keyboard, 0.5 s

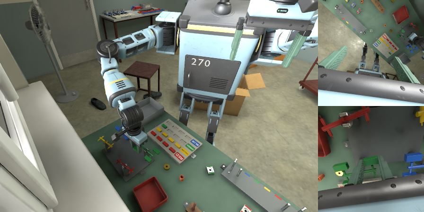R -101 658 484, 0 100 1, -74 0 68, 33. L 246 171 392, 0 100 1, -96 0 29, 110. Base. Camera 1509, 0 64 77, 100 -1 0

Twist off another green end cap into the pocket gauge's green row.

R> e15 x33
